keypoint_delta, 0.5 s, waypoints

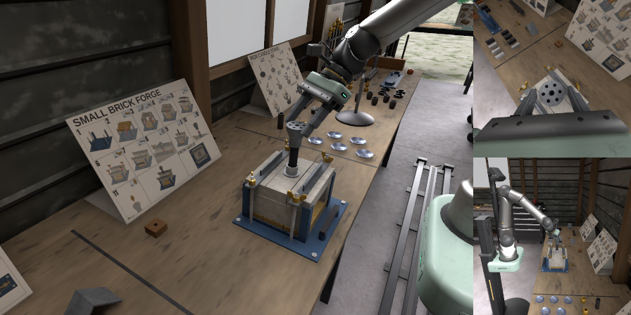R 144 294 631, -58 78 -22, -37 0 93, 62. Base. Camera 556, 0 52 86, 100 0 0

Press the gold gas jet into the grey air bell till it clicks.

R499469499502501502502500502 B500500500
